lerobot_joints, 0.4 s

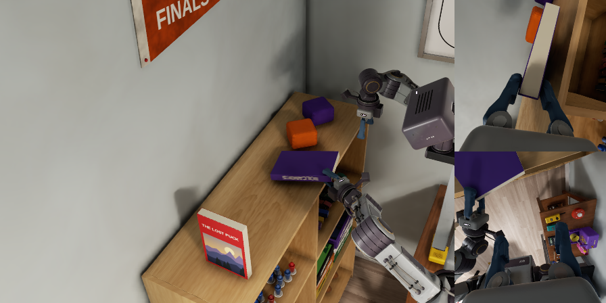R joints 157 7 4 53 -31 -106 31, 417 -230 198, 0 0 -100, 0 -100 0, 72. L joints 129 2 57 101 16 47 -117, 492 -103 59, 84 -53 -7, -9 0 -100, 26. Torso joints 684. Base. Camera 70 1048 1189, 45 -63 -63, -86 -51 -10
{"right_j1.pos": 156.6, "right_j2.pos": 7.5, "right_j3.pos": 3.7, "right_j4.pos": 53.1, "right_j5.pos": -31.4, "right_j6.pos": -106.0, "right_j7.pos": 30.8, "right_grip.pos": 100, "left_j1.pos": 129.3, "left_j2.pos": 2.3, "left_j3.pos": 57.1, "left_j4.pos": 101.4, "left_j5.pos": 16.3, "left_j6.pos": 46.9, "left_j7.pos": -116.7, "left_grip.pos": 36, "t1.pos": 683.6, "forward.pos": 0.0, "left.pos": 0.0, "turn_left.pos": 0.0}

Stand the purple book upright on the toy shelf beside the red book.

{"right_j1.pos": 156.5, "right_j2.pos": 7.4, "right_j3.pos": 3.7, "right_j4.pos": 52.8, "right_j5.pos": -31.3, "right_j6.pos": -106.2, "right_j7.pos": 30.7, "right_grip.pos": 100, "left_j1.pos": 131.2, "left_j2.pos": -1.5, "left_j3.pos": 77.4, "left_j4.pos": 86.5, "left_j5.pos": 51.5, "left_j6.pos": 32.7, "left_j7.pos": -98.3, "left_grip.pos": 1, "t1.pos": 683.5, "forward.pos": -0.1, "left.pos": -0.1, "turn_left.pos": 0.0}
